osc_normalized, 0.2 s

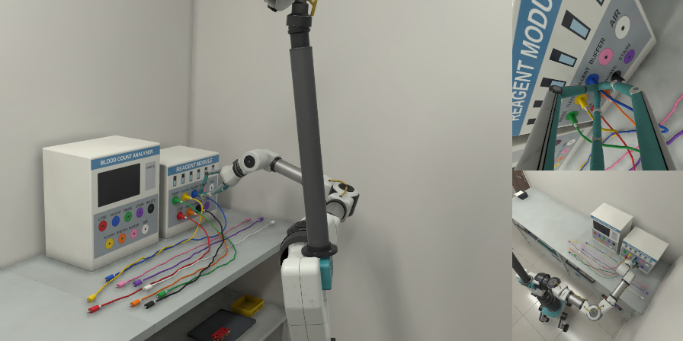R 531 -767 1053, 75 -29 -59, -55 22 -81, 0, tips 0 -5 197, 7 2 199, -7 2 199. Base. Camera -2 1280 1660, 15 -96 -23, -98 -17 6

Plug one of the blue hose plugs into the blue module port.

[0.000, 0.000, 0.000, 0.000, 0.000, 0.000, 1.00, 0.000, -0.020, 0.011, 0.025, 0.013, 0.016, -0.028, 0.019, 0.019, 0.000, 0.002, -0.001]
